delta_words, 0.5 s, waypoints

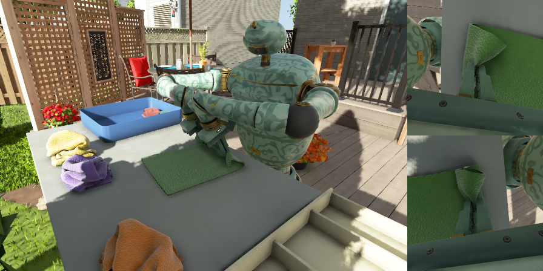R 6 385 865, 35 90 26, 71 -43 55, 7. L 80 383 757, 39 90 20, -75 43 -51, 5. Base. Camera 1232, 0 39 92, 100 -1 0

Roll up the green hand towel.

R right 31 up 6 away 19 tipnear 9 ccw 2 tipleft 14 open 1 L right 30 up 5 away 20 tipnear 9 cw 1 tipleft 14 close 5 B500500500
